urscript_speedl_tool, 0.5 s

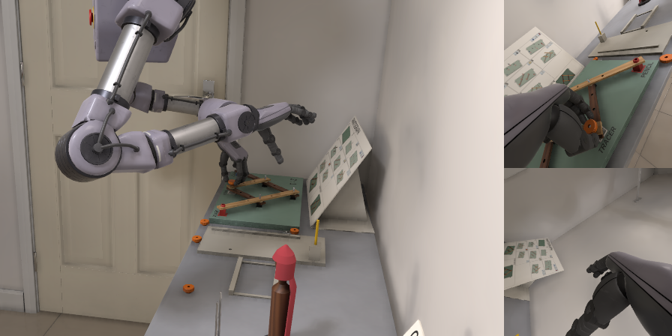R 112 344 1279, 65 71 27, 44 -64 63, 96, tips 15 -12 123, 26 105 124, 5 106 125, -16 106 122, -40 102 103. L -31 626 1767, -2 100 0, -85 -2 53, 25, tips 15 -27 124, 22 -68 125, 5 -68 125, -12 -42 58, -28 -39 52. Base. Camera 690, 2 31 95, 100 -6 0

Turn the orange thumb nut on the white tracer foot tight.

speedl(in_tool([0.000, 0.000, 0.000, 0.00, 0.00, 0.00]), a=5) # right
rq_move(0) # right
set_thumb([0.000, 0.000, 0.000]) # right
set_index([0.000, 0.000, 0.000]) # right
set_middle([0.000, 0.000, 0.000]) # right
set_ring([0.000, 0.000, 0.000]) # right
set_little([0.000, 0.000, 0.000]) # right
speedl(in_tool([0.001, -0.002, 0.000, -0.01, 0.01, -1.92]), a=5) # left
rq_move(185) # left
set_thumb([0.000, 0.000, 0.000]) # left
set_index([0.000, 0.000, 0.000]) # left
set_middle([0.000, 0.000, 0.000]) # left
set_ring([0.000, 0.002, 0.006]) # left
set_little([0.001, 0.003, 0.007]) # left
set_base([0.000, 0.000, 0.000])
